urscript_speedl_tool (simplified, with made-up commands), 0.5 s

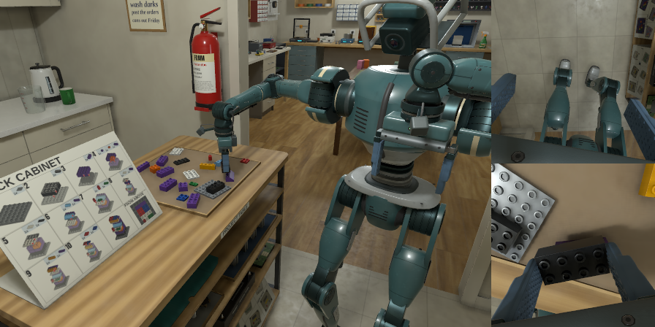R -84 544 1137, 0 100 0, -14 0 99, 62. L 312 312 584, 0 100 0, -77 0 64, 110. Base. Camera 613, -1 43 90, 100 1 0

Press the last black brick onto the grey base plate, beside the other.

right: speedl(in_tool([0.058, -0.058, -0.005, 0.00, 0.01, 0.72]), a=5)
right: rq_move(133)
left: speedl(in_tool([0.000, 0.000, 0.000, 0.00, 0.00, 0.00]), a=5)
left: rq_move(0)
set_base([0.000, 0.000, 0.000])
